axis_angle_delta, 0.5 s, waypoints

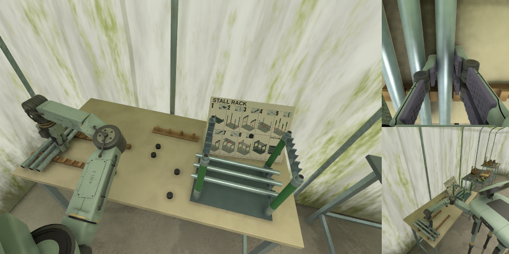R 403 546 31, 0 0 -100, 50 -87 0, 21. Base. Camera 348 -272 781, 57 43 -70, 67 -74 9

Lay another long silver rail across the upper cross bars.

position: 2.5 -3.3 7.5; rotation: -0.32 0.78 -0.54 4.6; gripper: 0.0
base: 0.0 0.0 0.0
